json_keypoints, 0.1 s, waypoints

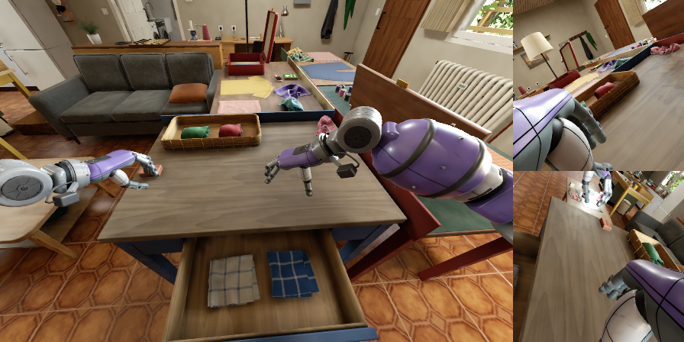R 479 -119 903, 0 0 -100, 50 87 0, 96, tips 15 -13 123, 21 105 125, 4 106 125, -13 107 122. L 534 272 907, 25 -27 -93, -85 39 -34, 26, tips 15 -26 124, 21 -67 126, 4 -68 125, -13 -68 122. Base. Head -5 45. Camera 181 -6 1265, 70 -6 -71, -9 -100 0
{"right": {"points": [479.1, -119.2, 1022.9, 450.4, -169.0, 902.7, 508.0, -68.3, 903.2], "thumb": [14.9, -12.7, 122.7], "index": [20.8, 104.6, 124.6], "middle": [3.8, 106.3, 125.3], "ring": [-12.7, 106.8, 121.7]}, "left": {"points": [504.7, 304.9, 1018.3, 514.6, 281.2, 898.9, 554.0, 263.1, 914.6], "thumb": [14.5, -26.5, 124.4], "index": [21.2, -67.4, 125.6], "middle": [4.0, -67.8, 124.8], "ring": [-12.7, -67.6, 121.6]}, "base": [0.0, 0.0, 0.000], "head": [-0.086, 0.786]}

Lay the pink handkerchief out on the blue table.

{"right": {"points": [478.7, -120.3, 1022.6, 449.9, -169.8, 902.3, 507.4, -69.1, 902.9], "thumb": [15.6, -12.5, 122.8], "index": [20.8, 105.5, 124.6], "middle": [4.0, 106.1, 125.3], "ring": [-13.0, 106.5, 121.3]}, "left": {"points": [505.0, 304.1, 1018.7, 514.5, 280.7, 899.1, 554.6, 262.3, 915.0], "thumb": [15.5, -24.8, 124.5], "middle": [3.9, -68.4, 125.1], "ring": [-12.7, -67.3, 122.0]}, "base": [14.9, -28.2, 0.001], "head": [-0.087, 0.789]}
